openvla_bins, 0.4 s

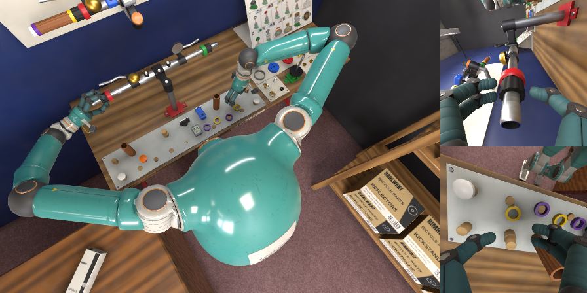R 72 -221 1013, -13 41 90, -62 68 -39, 55, tips 0 -36 134, 12 36 135, -12 36 135. L -444 -192 862, 69 -69 23, -14 18 97, 48, tips 0 33 129, 12 -32 131, -12 -32 131. Base. Camera 932, 3 -35 -94

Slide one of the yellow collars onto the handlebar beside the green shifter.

135 141 135 141 141 117 111 128 128 128 128 128 128 128 128 128 128 128 128 128 128 128 97 128 128 128 128 128 128 128 128 128 128 128 128
